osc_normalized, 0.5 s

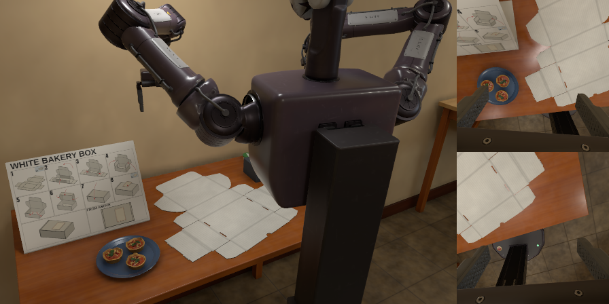R 405 -179 428, 0 0 -100, 0 -100 0, 110. L 515 301 443, 0 0 -100, 0 -100 0, 110. Base. Camera -693 438 876, 86 -26 -44, -28 -96 2

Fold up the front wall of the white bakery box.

[0.000, -0.003, 0.000, 0.000, 0.000, 0.000, -1.00, 0.000, -0.003, 0.001, 0.000, 0.000, 0.000, -1.00, 0.163, -0.508, 0.462]
